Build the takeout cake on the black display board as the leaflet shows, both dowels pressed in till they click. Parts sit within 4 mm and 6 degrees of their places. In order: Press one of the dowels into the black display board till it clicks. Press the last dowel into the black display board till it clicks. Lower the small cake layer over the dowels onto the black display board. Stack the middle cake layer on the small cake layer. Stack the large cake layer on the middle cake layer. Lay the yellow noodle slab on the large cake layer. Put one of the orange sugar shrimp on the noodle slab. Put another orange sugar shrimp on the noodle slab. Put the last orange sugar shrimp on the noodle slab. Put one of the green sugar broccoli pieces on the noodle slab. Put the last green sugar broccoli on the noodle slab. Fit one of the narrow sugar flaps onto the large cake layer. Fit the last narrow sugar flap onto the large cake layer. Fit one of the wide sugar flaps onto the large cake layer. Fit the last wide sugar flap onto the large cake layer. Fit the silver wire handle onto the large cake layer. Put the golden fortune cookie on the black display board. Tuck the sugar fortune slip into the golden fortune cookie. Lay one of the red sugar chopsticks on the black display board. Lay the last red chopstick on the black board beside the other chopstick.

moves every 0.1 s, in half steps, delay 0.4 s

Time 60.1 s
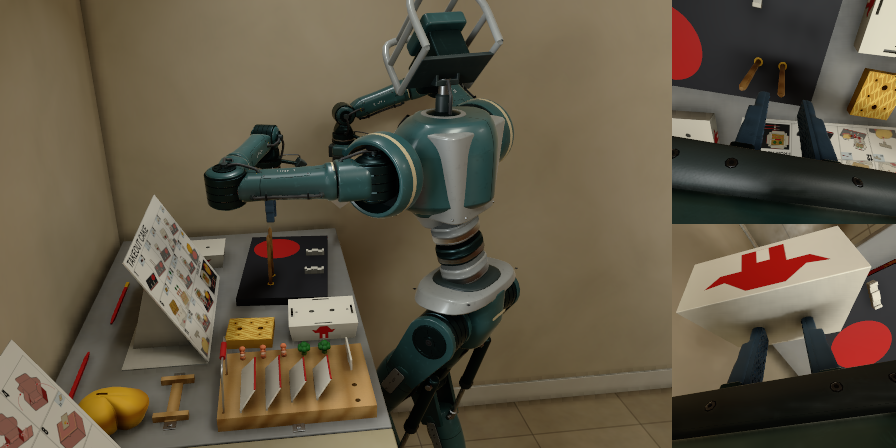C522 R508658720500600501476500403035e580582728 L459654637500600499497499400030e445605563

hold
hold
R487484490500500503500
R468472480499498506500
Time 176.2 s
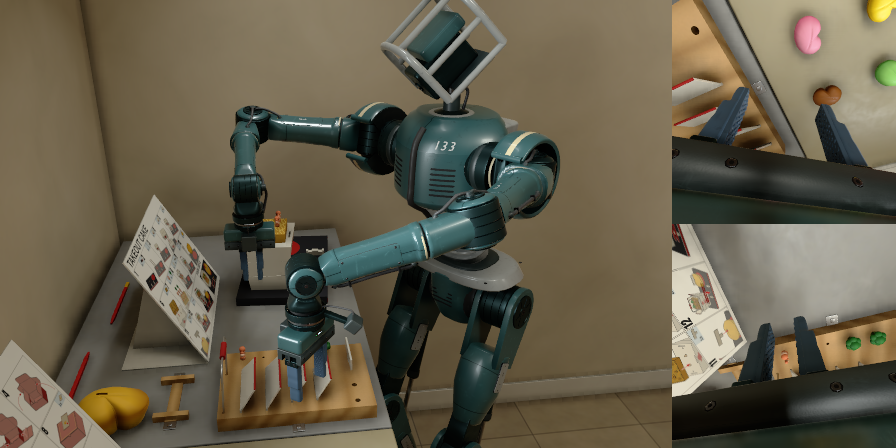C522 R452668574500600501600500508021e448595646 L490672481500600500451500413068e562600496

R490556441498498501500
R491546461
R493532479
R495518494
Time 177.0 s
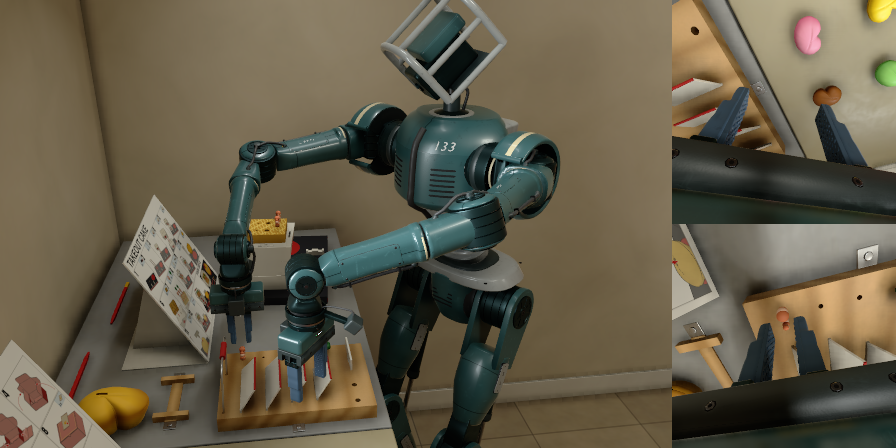C522 R448689545500600501599500510021e455609615 L490672481500600500451500413068e562600496

R500512500
R501522502
R501530502
R502530499500498500500
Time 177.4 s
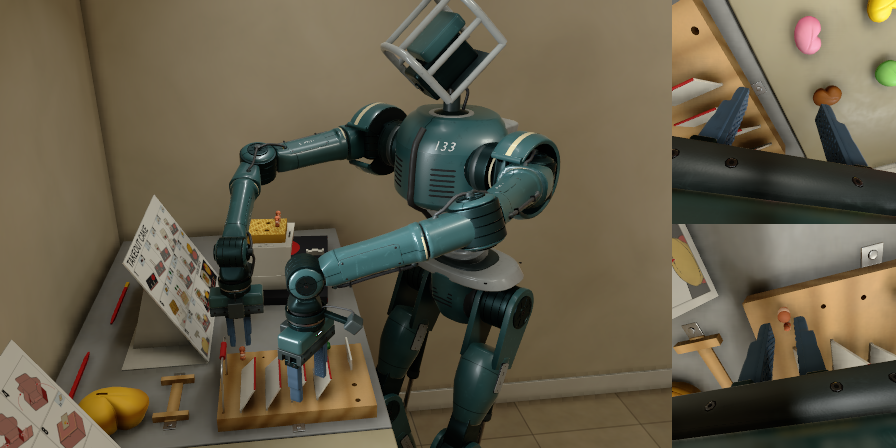C522 R448690545500600500599500510021e455609615 L490672481500600500451500413068e562600496

R502528499
R500522500500500500500
R500512500
hold
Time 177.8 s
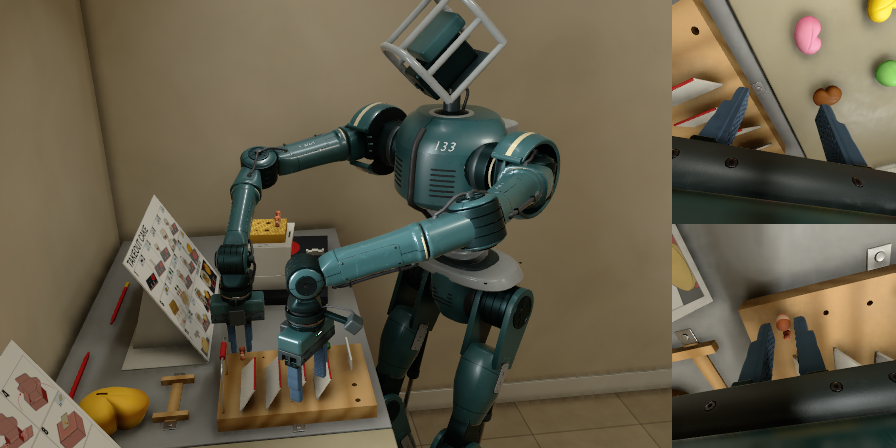C522 R448695545500600500599500511021e456612614 L490672481500600500451500413068e562600496

hold
R500500500500500500497
R500500500500500500496
hold
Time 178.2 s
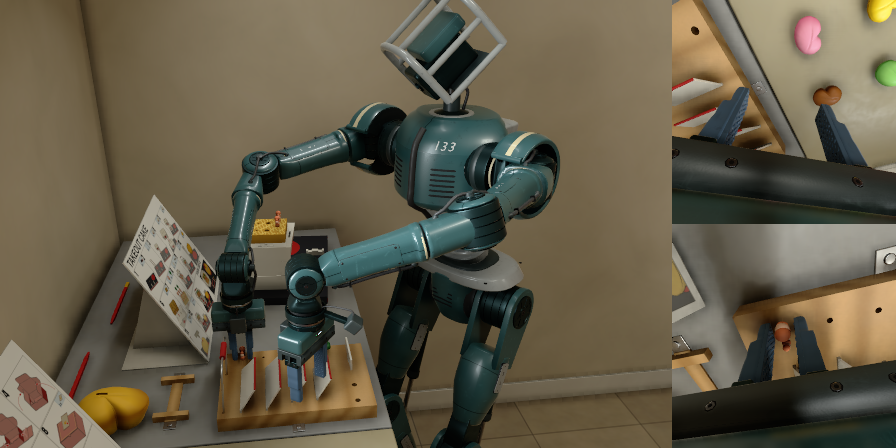C522 R448699545500600501599500511021e457614613 L490672481500600500451500413068e562600496

R500500500500500500497
hold
R500500500500500500497
hold
hold
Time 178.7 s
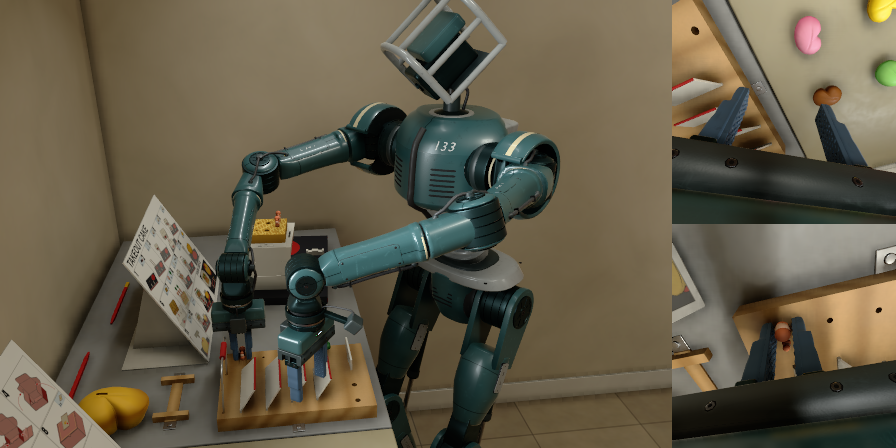C522 R448699545500600501599500511017e457614613 L490672481500600500451500413068e562600496

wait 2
R500484500
R500464503
R501448507
R501440517
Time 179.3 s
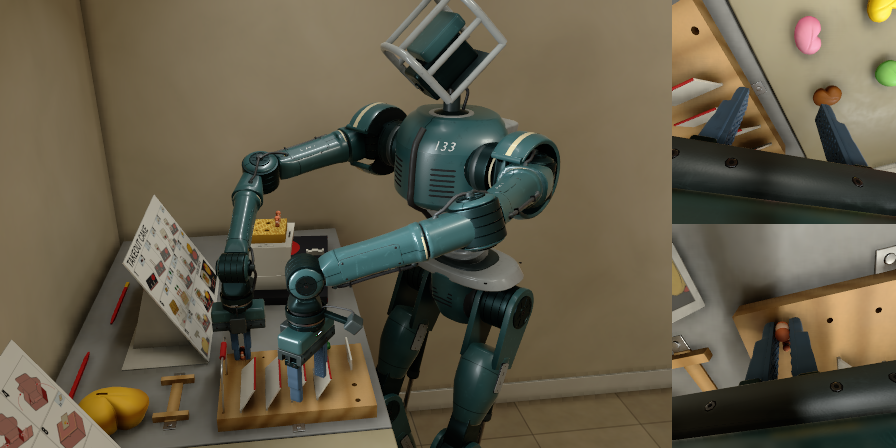C522 R448699545500600501599500511012e457614613 L490672481500600500451500413068e562600496

R506432542
R509428568500502500500
R510432585e476448587
R514438592502504499500
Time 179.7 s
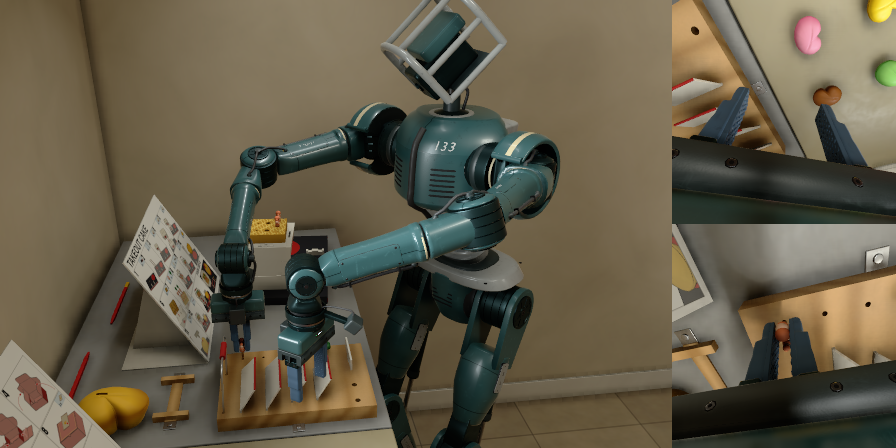C522 R448692545500600500599500511012e455610615 L490672481500600500451500413068e562600496

R515444594
R514448598502504499500
R514452598
R512454599502502499500
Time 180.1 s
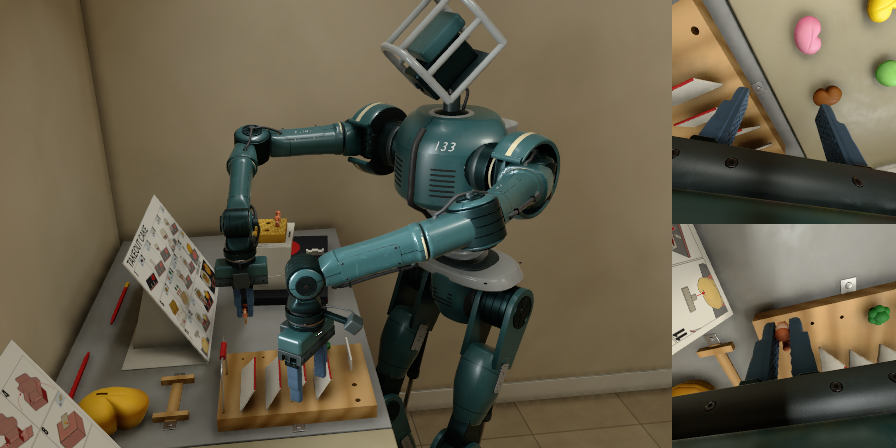C522 R450677558499600500599501510012e450600630 L490673481500600500451500413068e562600496

R513458601502504499500
R515460602502504499500
R516462604502504499500
R516464604
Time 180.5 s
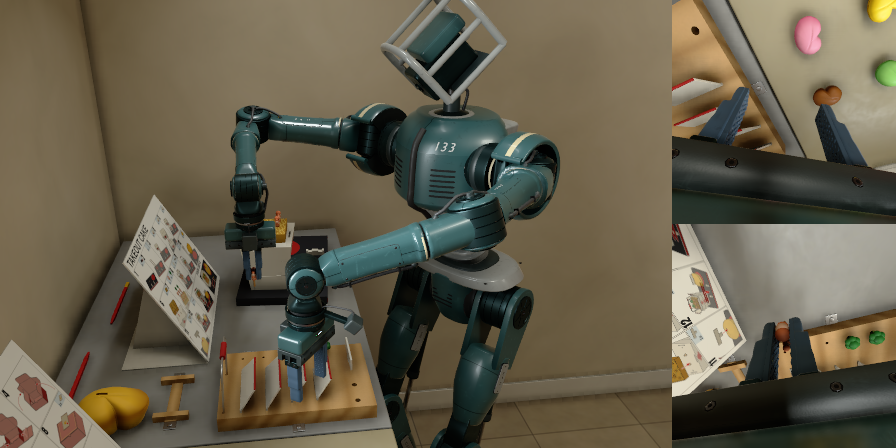C522 R453665579500600500600500507012e449594653 L490672481500600500451500413068e562600496

R514468605502502499500
R513474603502504499500
R514486598
R513500588
